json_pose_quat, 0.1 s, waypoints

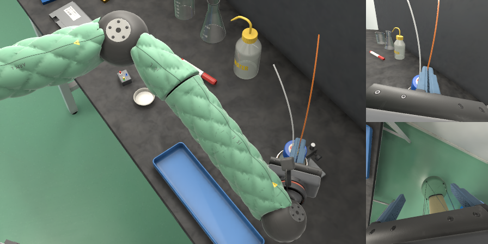R 542 27 1190, 0 0 -100, 0 -100 0, 110. L 928 557 1016, -3 98 -21, 100 4 0, 2. Camera 901 -40 2007, -21 49 -85, 94 34 -4
{"right": {"position": [0.542, 0.027, 1.190], "rotation": [0.001, 1.000, 0.000, -0.001], "gripper": 0.110}, "left": {"position": [0.928, 0.557, 1.016], "rotation": [0.452, -0.538, -0.560, -0.438], "gripper": 0.002}}

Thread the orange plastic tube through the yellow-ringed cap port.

{"right": {"rotation": [0.000, 1.000, 0.000, -0.001]}, "left": {"position": [0.929, 0.556, 1.012], "rotation": [0.465, -0.530, -0.550, -0.448], "gripper": 0.003}}
